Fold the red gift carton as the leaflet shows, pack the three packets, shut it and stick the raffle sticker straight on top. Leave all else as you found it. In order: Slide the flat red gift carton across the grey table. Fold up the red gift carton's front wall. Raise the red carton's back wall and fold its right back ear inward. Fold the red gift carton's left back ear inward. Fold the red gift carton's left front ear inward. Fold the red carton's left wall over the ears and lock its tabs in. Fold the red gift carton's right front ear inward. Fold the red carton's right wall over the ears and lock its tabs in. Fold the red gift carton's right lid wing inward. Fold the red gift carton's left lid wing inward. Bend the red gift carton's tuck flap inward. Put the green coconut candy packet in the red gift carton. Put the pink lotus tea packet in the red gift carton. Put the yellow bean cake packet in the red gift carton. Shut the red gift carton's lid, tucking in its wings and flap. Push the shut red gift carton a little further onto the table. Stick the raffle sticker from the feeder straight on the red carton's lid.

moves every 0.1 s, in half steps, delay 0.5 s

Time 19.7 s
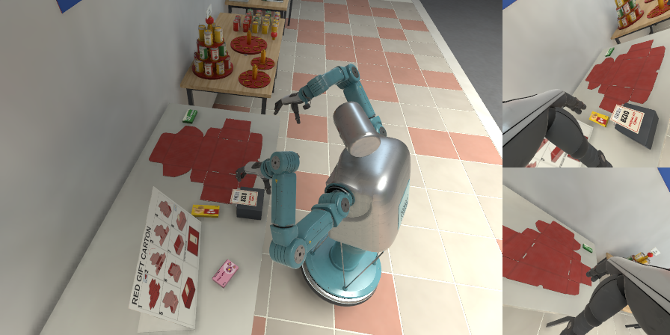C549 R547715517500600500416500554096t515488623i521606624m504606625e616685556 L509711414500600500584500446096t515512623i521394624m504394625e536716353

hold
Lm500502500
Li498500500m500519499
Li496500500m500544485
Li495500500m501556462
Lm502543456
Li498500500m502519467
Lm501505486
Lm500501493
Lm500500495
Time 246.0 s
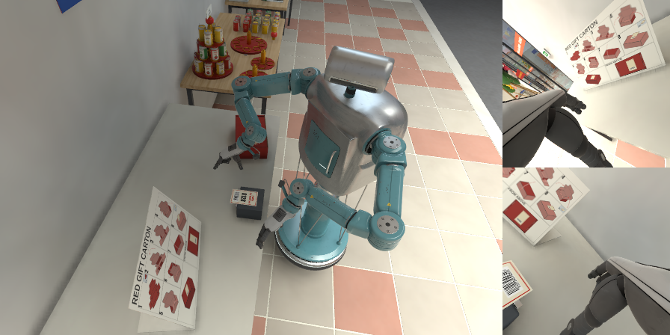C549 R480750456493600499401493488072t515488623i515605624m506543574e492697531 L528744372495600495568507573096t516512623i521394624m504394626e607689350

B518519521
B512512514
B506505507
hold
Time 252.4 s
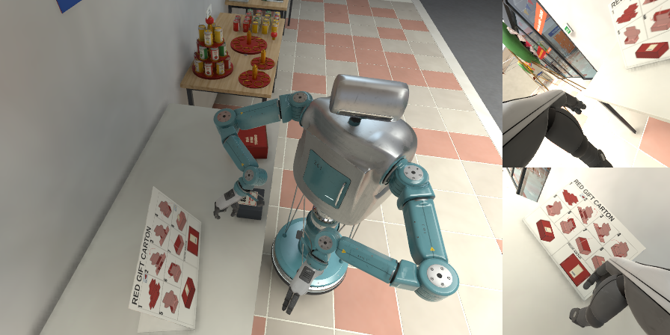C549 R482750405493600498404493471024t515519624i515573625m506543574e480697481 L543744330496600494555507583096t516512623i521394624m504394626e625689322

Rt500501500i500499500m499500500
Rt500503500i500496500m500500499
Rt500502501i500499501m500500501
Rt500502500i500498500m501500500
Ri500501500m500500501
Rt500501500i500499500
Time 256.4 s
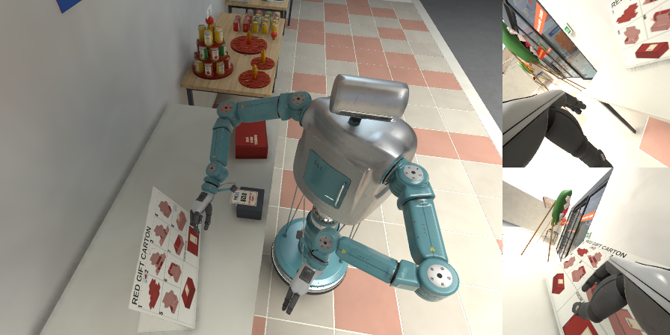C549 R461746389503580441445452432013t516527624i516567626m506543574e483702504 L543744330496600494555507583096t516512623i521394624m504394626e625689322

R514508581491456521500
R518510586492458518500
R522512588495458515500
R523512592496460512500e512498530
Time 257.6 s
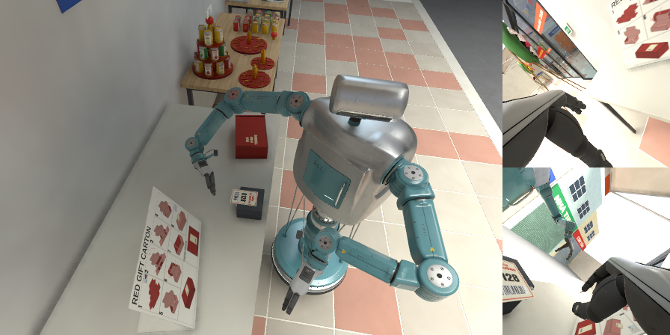C549 R469748437529573439531432433013t516527624i516567626m506543574e490699525 L543744331496600494555507583096t516512623i521394624m504394626e625689322

R511500537500486500500e504504505
R506500526500490500500e503504503
R504500514e503504503
hold
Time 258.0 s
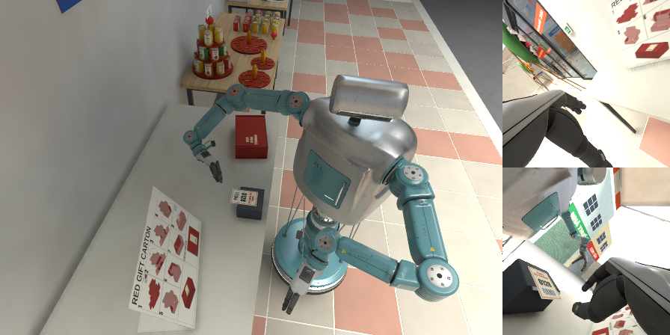C549 R473749454539574445543433440013t516527624i516567626m506543574e491697528 L543744330496600494555507583096t516512623i521394624m504394626e625689322

hold
R507522497487500490500
R517546493474502480500
R520560492470502474500
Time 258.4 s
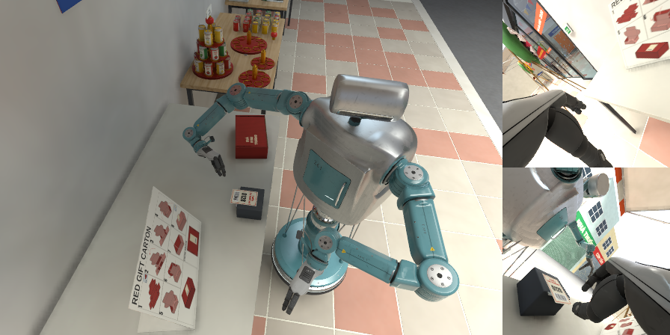C549 R475749459542574448547433442013t516527624i516567626m506543574e492698530 L543744330496600494555507583096t516512623i521394624m504394626e625689322

R520556490470502476500
R522552484472500479500
R526544480477500481500
R531530470484500487500
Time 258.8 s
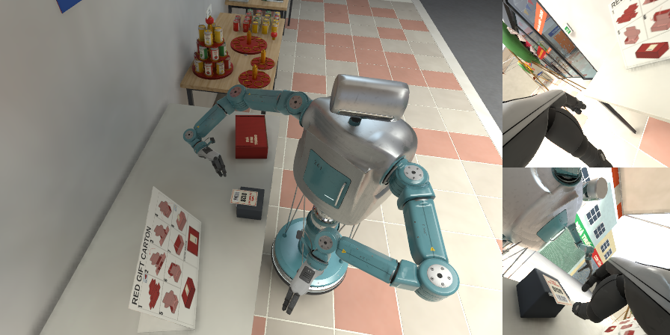C549 R477754458548564440540423450013t516527624i516567626m506543574e492703527 L543744331496600494555507583096t516512623i521394624m504394626e625689322

R532516463492502492500
R530504462
R526502468500500500500t500502500i500496500
R516500480t500505500i500494500
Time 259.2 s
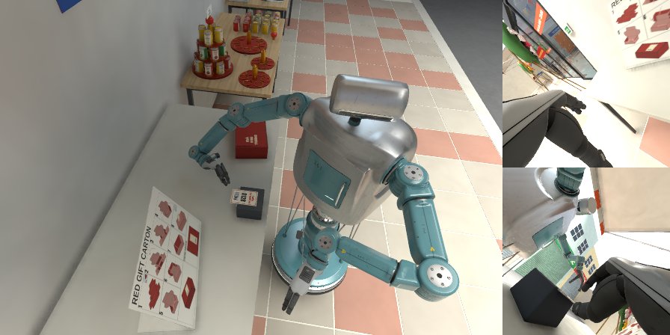C549 R482764454556543429527410466013t516527624i516567626m506543574e494718515 L543744330496600494555507583096t516512623i521394624m504394626e625689322

R507500491i500493500
Rt499504500i500493500
Rt499504500i500493500
Rt500504500i501493500
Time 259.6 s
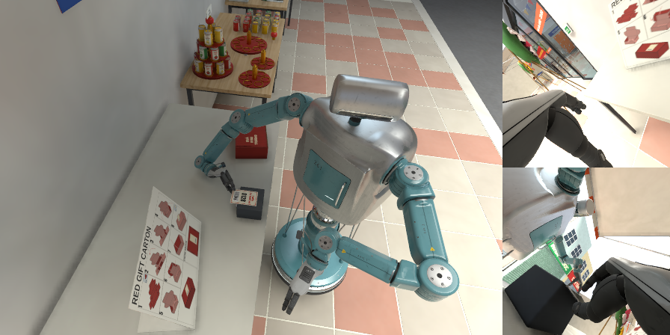C549 R488765447556541428525409468013t516527624i516567626m506543574e495721514 L543744330496600494555507583096t516512623i521394624m504394626e625689322

Rt500504500i501493499
Rt500505500i501494499
Rt500504500i500497499
Rt500505500i500499500
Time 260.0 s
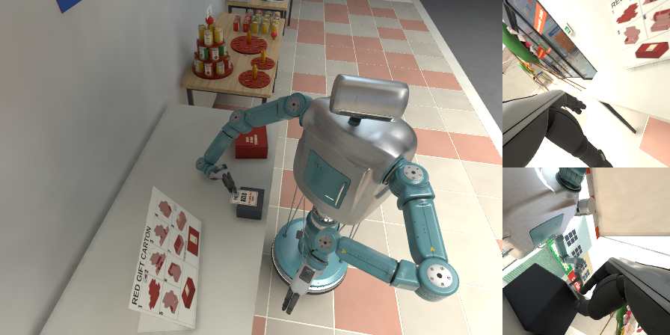C549 R489765446556541428525409468002t515533624i516558626m506544574e495721514 L543744330496600494555507583096t516512623i521394624m504394626e625689322

Rt500502500i500498500
Rt500503499i501493498m500500499
R502500499t501506497i502488496m500500497
Rt501507497i502490496
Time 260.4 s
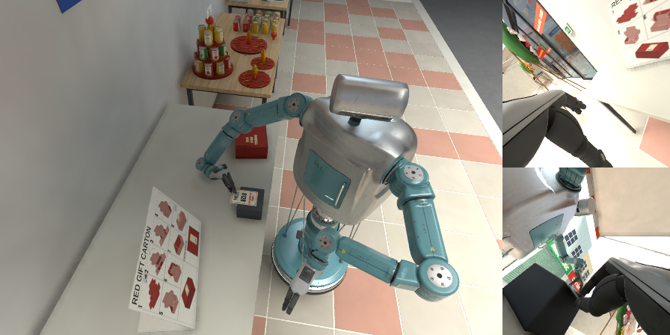C549 R489764446556541428525409468000t515537624i516554626m506544574e495721514 L543744330496600494555507583096t516512623i521394624m504394626e625689322

Ri501492497m500500497
R501494502i501494498m500500497
R501482502t501508498m500500497
R501460502t501509497m500500497
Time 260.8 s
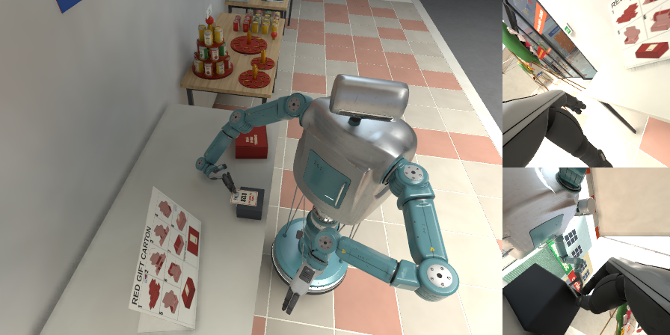C549 R489764446556541428525409468000t515538624i517551625m506544572e495721514 L543744330496600494555507583096t516512623i521394624m504394626e625689322

R499438503
R496420502t500507498m500500497
R498414501
R500412500
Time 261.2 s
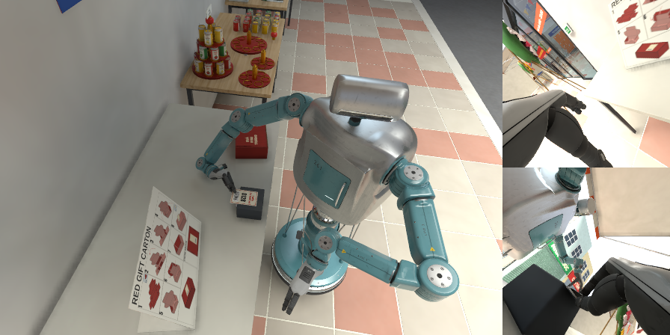C549 R489762446556541428525409468000t515538624i517550625m506544569e495720516 L543744330496600494555507583096t516512623i521394624m504394626e625689322

R500410500m500500497
R500428500
R500462500
Rt501508497m500501499
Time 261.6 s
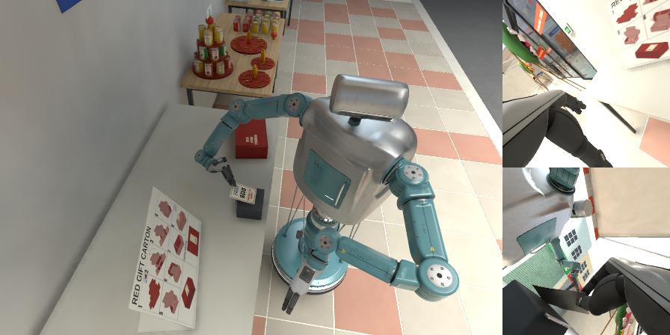C549 R488748446556541428525409468000t515539624i517549625m506544566e494710525 L543744331496600494555507583096t516512623i521394624m504394626e625689322

hold
hold
hold
B500500496
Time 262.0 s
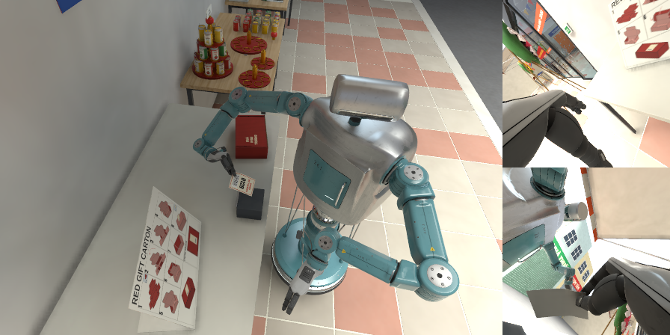C549 R489734446556541428525409468000t515539624i517549625m506544563e494702530 L543744330496600494555507583096t516512623i521394624m504394626e625689322

B500499488
B500499479
B500500470
B500500462
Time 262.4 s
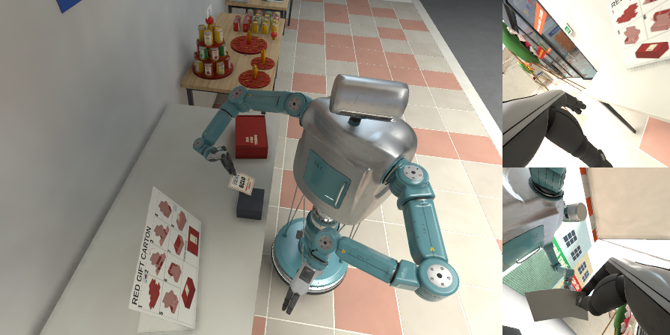C549 R489734446556541428525409468000t515539624i517549625m506545563e494703530 L543744331496600494555507583096t516512623i521394624m504394626e625689322

B500499455
B500499448
B500499442
B500499436
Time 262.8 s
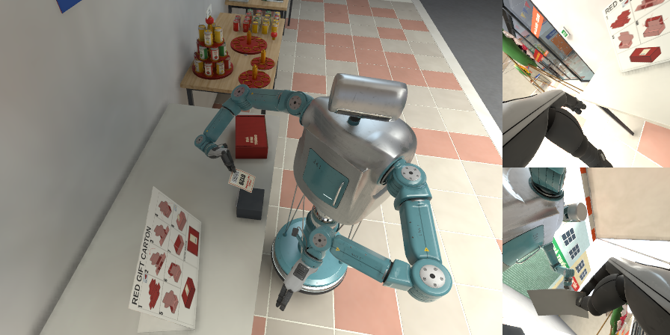C549 R488734455551541424523409466000t515539624i517549625m506545563e498703537 L534744336496600495561507579096t516512623i521394624m504394626e617689321

B500499431
B500499426
B500499423
B501499421
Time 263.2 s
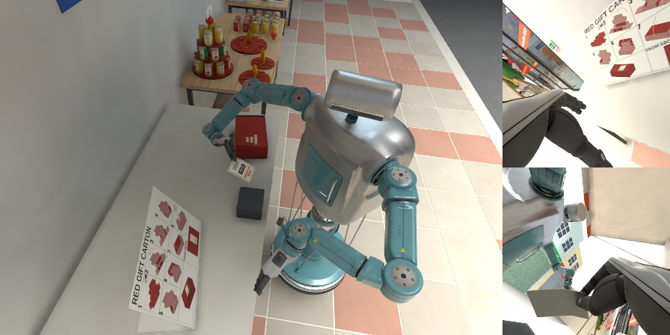C549 R490734474538541417517409463000t515539624i517549625m506545563e512703552 L515744349495600496573507568096t516512623i521394624m504394626e596689321

B501499419
B500498418
B500498418
B500499420
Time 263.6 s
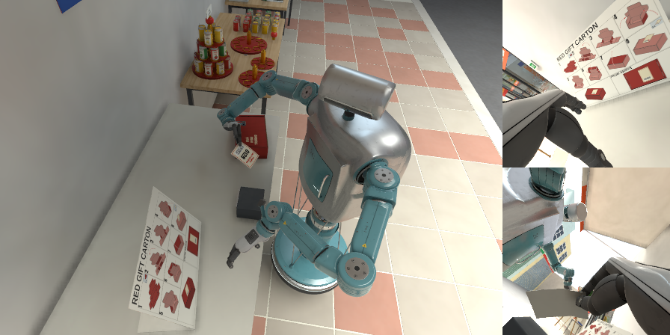C549 R495734497520541411509409460000t515539624i517549625m506545563e536703571 L496744369494600497585507552096t516512623i521394624m504394626e566689327

B500499422
B500499425
B500499428
B500499433
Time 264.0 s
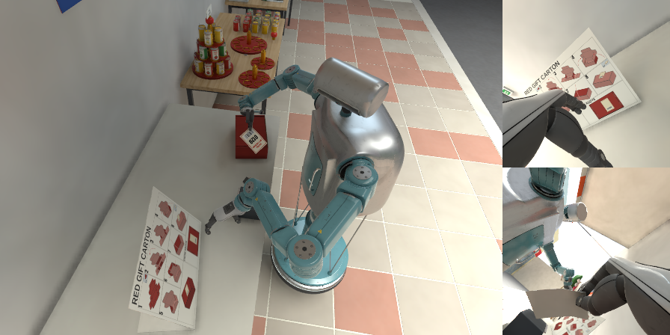C549 R509734523498541409499409459000t515539624i517549625m506545563e567703585 L478744399494600498595507530096t516512623i521394624m504394626e536689341

B500499439
B501499445
B501499452
B500499459
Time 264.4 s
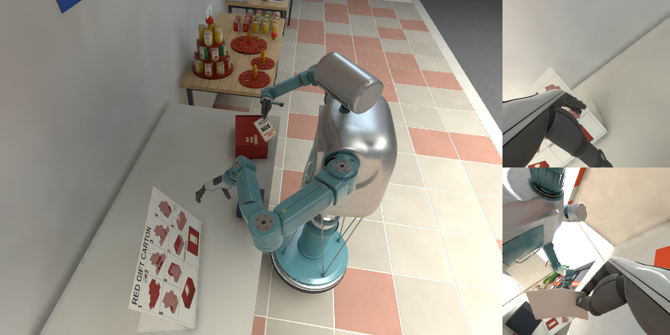C549 R529734545475541412489409461000t515539624i517549625m506545563e597703590 L468744433493600500600507504096t516512623i521394624m504394626e511689360

B500500467
B500500475
R499500498t502508498i500496499 B500500484
B500500492
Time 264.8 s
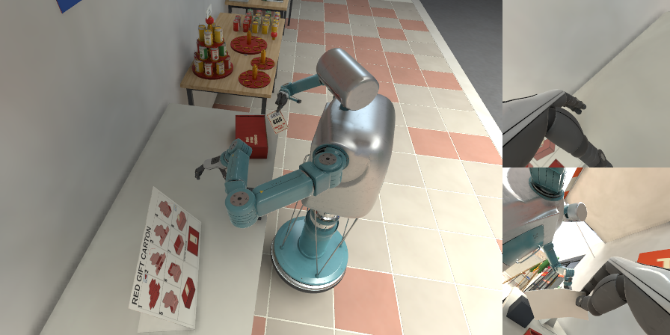C549 R543734556462541417483409463000t515539624i517549625m506545563e620703590 L466744454493600501599507490096t516512623i521394624m504394626e496689377

hold
hold
Rt502506498i501493497
hold
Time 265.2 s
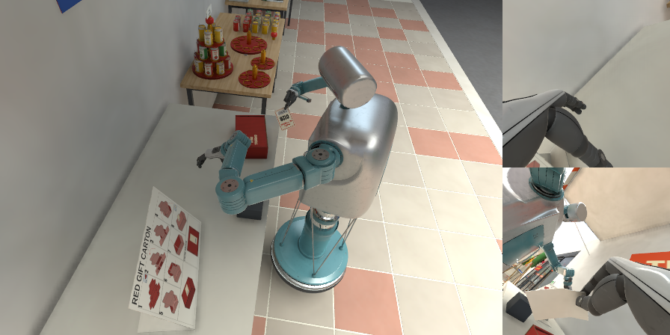C549 R551734560456541420480409464000t515539624i517550625m506545563e631703588 L466744465493600501598507482096t516512623i521394624m504394626e490689386

hold
hold
R489500494505514502500 L509496527500516500500t500497501i500501501m500501500
R475502487510530502500 L520492554499532498500t499494501i500505501m500505499
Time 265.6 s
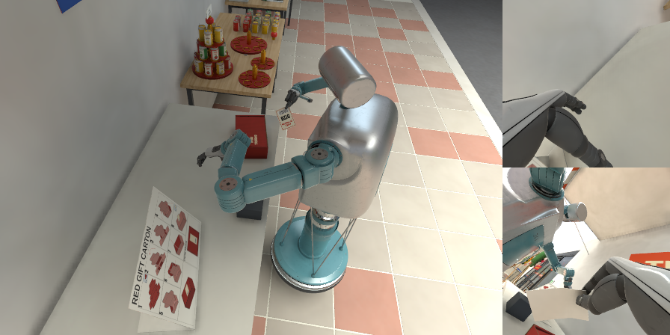C549 R551734560455541420480409464000t516540624i517551626m506545563e631703588 L466744465493600501598507482096t516512623i521394624m504394626e490689387

R470502484512538504500 L525490570497540499500i500505501m500505500
R470502484512538504500 L525490570497540499500t499495501i500508501m500506500
R470502484512538504500 L524490568499540498500t500494500m500506500e489490537
R467502483512538504500 L524490568499540498500i500505500m500507500e490488534
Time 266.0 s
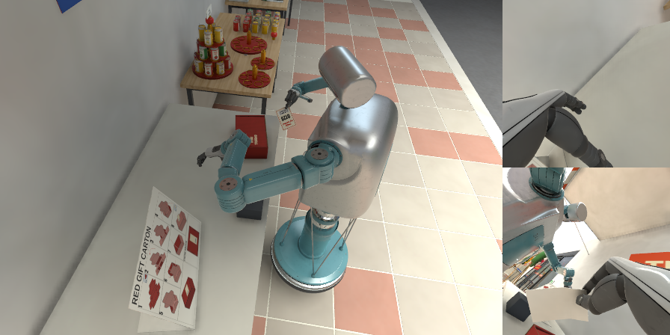C549 R550734559450542424478409464000t516541624i517552625m506545563e632702588 L467744469494600502596507475096t516511624i521395624m504394626e489689388

R467502483512538504500 L524492568499540498500i500504500e493492540
R469502483512538504500 L524490568499540498500t500496500i500506500m500507500e494494542
R469504483513538505500 L524490568499540498500t500495500e494494542
R467504483513538505500 L524490568499538498500t500492500i500506500m500507500e495492545
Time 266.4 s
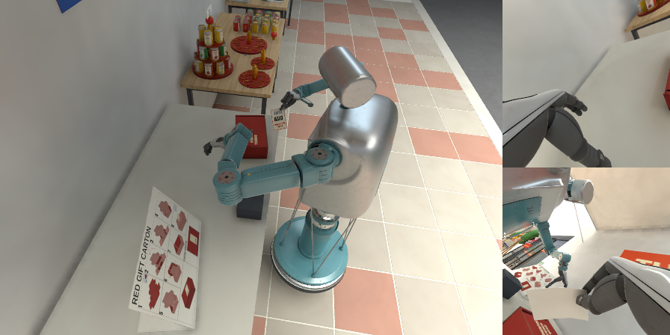C549 R543734557433546442471412463000t516541624i517552625m506545563e639697588 L472742481495600502587505451088t515505625i521403626m504401625e487688395

R467502483512538504500 L523490566499538498500t500490500m500505500e497492545
R467502483512538504500 L525492565500540500500t500494500i500506500m500507500e498492548
R466504482512538504500 L524492568500540500500t500496500i500509500
R464504482513540505500 L524490568499540498500t500494500i500506500m500507500
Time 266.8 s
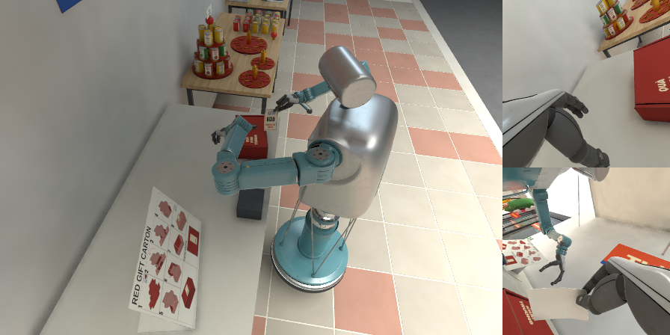C549 R535735554418548470463414464000t516541624i517552625m506545563e642696587 L478740497497600501567503426073t515498624i521410626m504410625e486687404

R465504484515540505500e491578469 L524488568499540498500t500490500i500505500
R465504484514538503500 L524490568499540498500t500489500i500507500m500507500
R465504484514538503500 L524492568499538498500t500491500i500505500
R465506484514538503500 L522492564499536498500t500497500i500506500m500505500
